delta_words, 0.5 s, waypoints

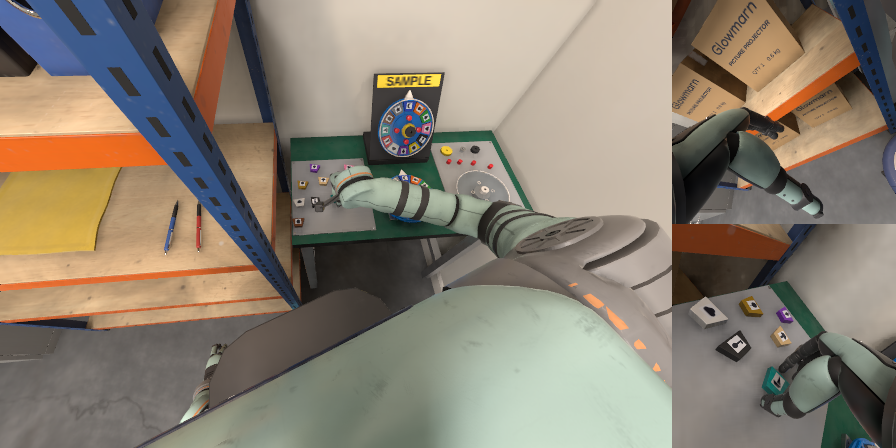R 25 579 376, 0 100 0, -21 0 98, 20, tips 13 17 104, 13 62 105, 5 36 62. L -280 822 -46, 0 100 0, 42 0 -91, 81, tips 13 10 103, 18 -89 104, 3 -90 105. Base. Camera 902, 4 89 45, 100 -4 0

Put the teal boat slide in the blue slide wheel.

R right 0 close 11t500506500i500490500m500500499 L right 0t500500500i500500500m500500500 B500500500
